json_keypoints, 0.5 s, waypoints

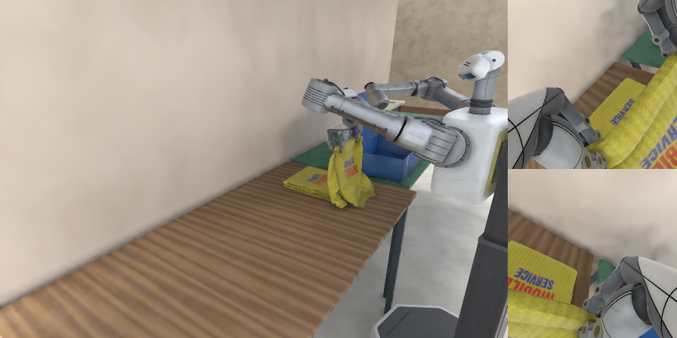R 616 -133 259, 0 0 -100, 100 -4 0, 3, tips 16 34 135, 26 54 136, 2 53 136, -11 49 130. L 575 52 259, 0 0 -100, -100 4 0, 4, tips 16 -35 135, 26 -54 136, 6 -56 136, -11 -52 132. Base. Camera -309 1283 741, 72 -59 -36, -64 -77 -2
{"right": {"points": [616.0, -132.6, 378.9, 604.2, -132.7, 258.9, 627.4, -133.6, 258.9], "thumb": [15.7, 33.9, 134.9], "index": [26.2, 53.8, 135.6], "middle": [2.2, 52.8, 135.8], "ring": [-11.2, 48.9, 130.2]}, "left": {"points": [575.3, 51.3, 379.0, 562.7, 52.3, 259.1, 586.7, 51.4, 259.0], "thumb": [15.9, -35.0, 134.8], "index": [25.5, -54.2, 135.8], "middle": [5.8, -56.3, 135.6], "ring": [-11.4, -52.4, 131.8]}, "base": [0.0, 0.0, 0.000]}

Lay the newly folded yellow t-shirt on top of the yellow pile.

{"right": {"points": [663.4, -124.0, 345.2, 653.6, -123.9, 225.2, 673.7, -124.8, 225.3], "thumb": [20.8, 73.9, 117.5], "index": [19.2, 32.4, 125.0], "middle": [5.3, 41.7, 129.9], "ring": [-11.0, 47.0, 129.2]}, "left": {"points": [622.4, 62.6, 344.6, 612.3, 63.6, 224.6, 632.2, 62.7, 224.6], "thumb": [20.9, -74.0, 116.8], "index": [18.9, -31.8, 124.6], "middle": [5.6, -45.2, 129.8], "ring": [-11.1, -47.8, 129.3]}}
